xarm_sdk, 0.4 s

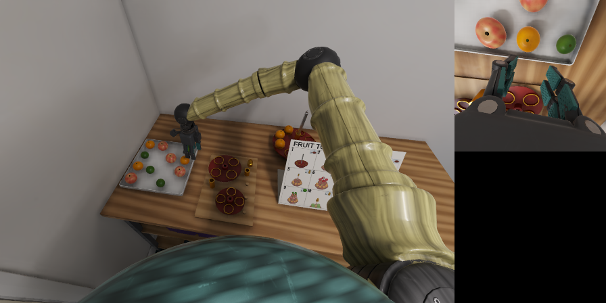R 759 13 95, 2 0 -100, 86 -51 2, 55. Base. Head -13 50. Camera 126 -17 812, 63 -14 -76, -22 -98 0
arm.set_servo_cartesian([758.5, 13.0, 94.7, 179.0, -0.3, 59.6])
arm.set_gripper_position(414)
base.move(0.0, 0.0, 0.0)
head.move(-12.6, 49.7)

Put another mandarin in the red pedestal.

arm.set_servo_cartesian([768.5, 64.3, 87.5, 180.1, 0.3, 68.3])
